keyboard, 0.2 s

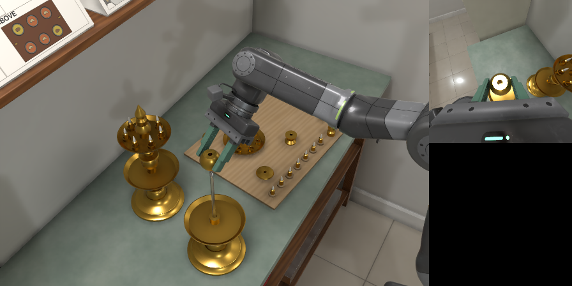R -39 742 677, -51 77 -39, -61 0 79, 47. Base. Camera 1912, -3 72 70, 100 4 0

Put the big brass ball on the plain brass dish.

> f13 x10
